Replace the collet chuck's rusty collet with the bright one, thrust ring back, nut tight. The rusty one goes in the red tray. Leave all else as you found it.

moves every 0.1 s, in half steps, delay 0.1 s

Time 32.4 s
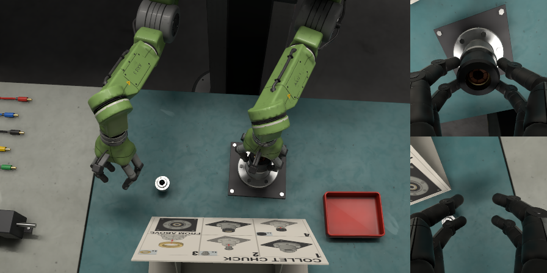C568 R437788338491594466406503533039t518472647i518527647m482527647r482473647e463753430 L528799355500600500412500547050t519533646i518467646m482468646r482531646e561743424

L501500502500612500500t500501500i500499500m500499500r500502500
L499498502500612500500i500499500m500499500r500502500
L499498502500614500500m500499500
L501498502500614500500
L501500502500614500500
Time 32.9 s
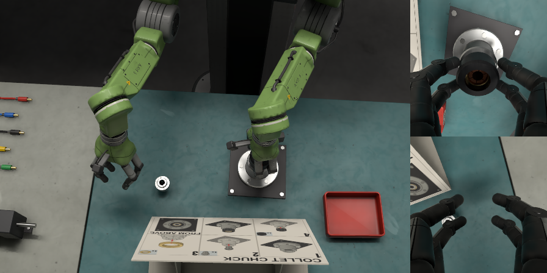C568 R437788338491594466406503533039t518472647i518527647m482527647r482473647e463753430 L528799355500600500492500600051t519533646i518466646m482467646r482533646e561747424

L502500501500612500500
L499500502500612500500
L501498502500612500500
L501498502500614500500
L502498501500612500500
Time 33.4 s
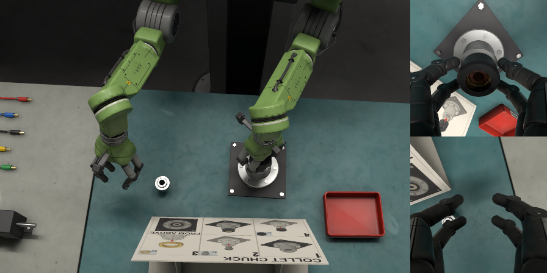C568 R437788338491594466406503533039t518472647i518527647m482527647r482473647e463753430 L528799355500600500586500551051t519533646i518466646m482467646r482534646e560752423

L502500501501612498500
L499500502500612500500
L499498502500614500500
L501498502500614500500
L501500502500612500500
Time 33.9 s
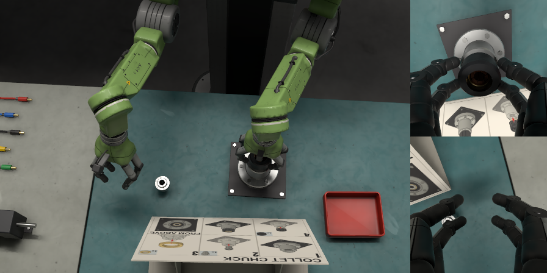C568 R437788338491594466406503533039t518472647i518527647m482527647r482473647e463753430 L528799355500600500589500455051t519533646i518466646m482467646r482534646e560756422

L501500502500612500500
L501498502500614500500
L499498502498614499500e499502498
Re499504498 L501500502498612499500e499494502
L501500502500612500500
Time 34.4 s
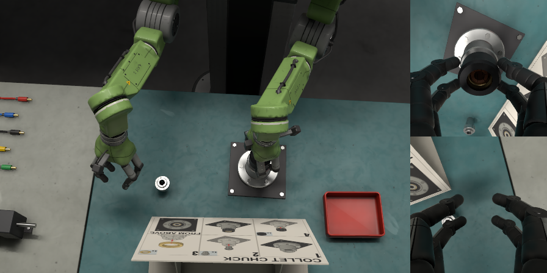C568 R437788338490594466406503533039t518472647i518527647m482527647r482473647e463753430 L528799355500600500519500402051t519533646i518466646m482467646r482534646e560758422

L501500502500612500500e499502498
L500498500500614500500
L501498502500614500500
L501498502500614500500
L501498502500612500500
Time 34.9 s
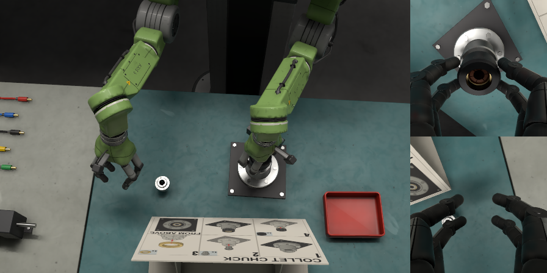C568 R437788338491594466406503533039t518472647i518527647m482527647r482473647e463753430 L528799355500600500427500431051t519533646i518466646m482467646r482534646e559759421

L500498500499606502500
L501500502499568502500
L501500502498528499500
L501500502
hold
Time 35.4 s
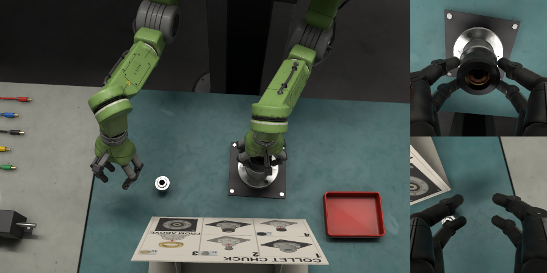C568 R437788338491594466406503533039t518472647i518527647m482527647r482473647e463753430 L528799355500600500400500495051t519533646i518466646m482467646r482534646e559762421

Lt499498500i500502500m500503500r500498500
Lt499496500i500505500m500505500r500495500
L500498500502498501500
Lt500496500i500505500m500505500r500495500
Lt500501500i500499500m500499500r500495500
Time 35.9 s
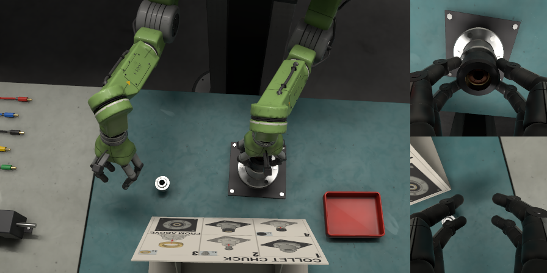C568 R437788338491594466406503533039t518472647i518527647m482527647r482473647e463753430 L528799355500600500400500495046t518531646i518469647m482470647r482530646e559762420

L501498502t500496500i500507499m500507499r500493499
Lt500484496i500524493m500525493r500477493
Lt500473490i500539483m500539483r500462483
L501498502500492500500t500470488i500543480m500543479r500458479
L499496502500456500500
L499496502500416500500m500541480
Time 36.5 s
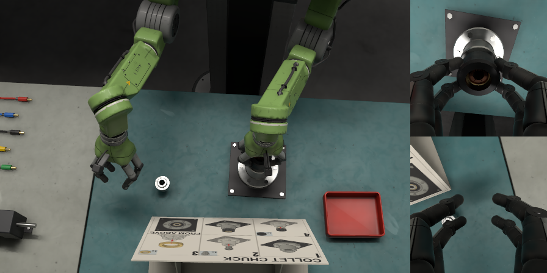C568 R437788338491594466406503533039t518472647i518527647m482527647r482473647e463753430 L528799355500600501400500493040t519528646i518472646m482473646r482527646e559762420

L499496502498392499500
L501496502498388499500
L501496502500388500500
L501496502500390500500
L501496502500390500500e500486500
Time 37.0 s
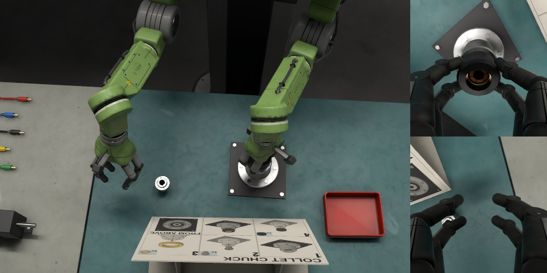C568 R437788338491594466406503533039t518472647i518527647m482527647r482473647e463753430 L528799355500600500442500419040t519528646i518472646m482473646r482527646e560757422

L501496502500390500500
L501496502500388500500
L501496502500388500500
L501496504500388500500
L501496504500388500500
